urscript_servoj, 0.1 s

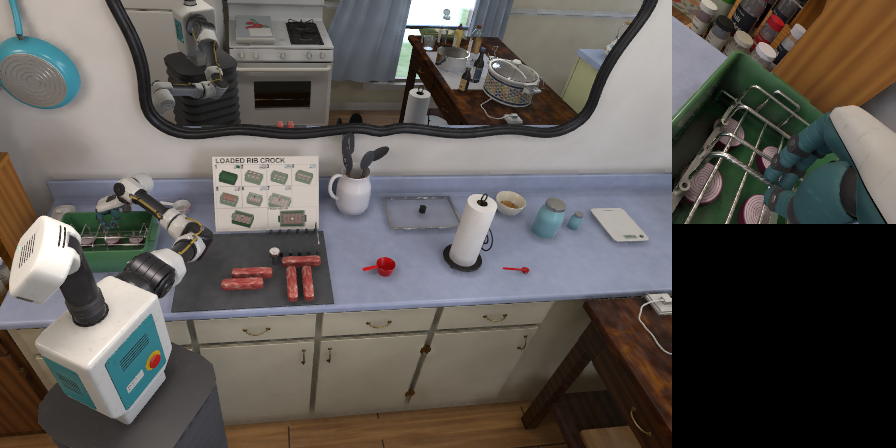R joints 20 57 84 81 -67 -35, 509 -497 138, 16 8 -98, 87 46 17, 1, tips 16 37 125, 24 54 126, 7 53 126, -10 41 60, -21 41 54. Torso joints 446. Base. Camera -650 363 1312, 24 -71 -66, -92 -39 7
servoj([0.3577, 1.0022, 1.4647, 1.4158, -1.1749, -0.6092])
rq_move(252)
set_thumb([0.016, 0.037, 0.125])
set_index([0.024, 0.054, 0.126])
set_middle([0.007, 0.053, 0.126])
set_ring([-0.010, 0.041, 0.060])
set_little([-0.021, 0.041, 0.054])
set_torso([0.446])
set_base([0.000, 0.000, 0.0000])

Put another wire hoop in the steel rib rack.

servoj([0.3595, 1.0002, 1.4562, 1.4203, -1.1770, -0.6211])
rq_move(255)
set_thumb([0.017, 0.044, 0.123])
set_index([0.023, 0.050, 0.125])
set_middle([0.006, 0.050, 0.125])
set_ring([-0.010, 0.042, 0.059])
set_base([0.000, 0.000, 0.0001])
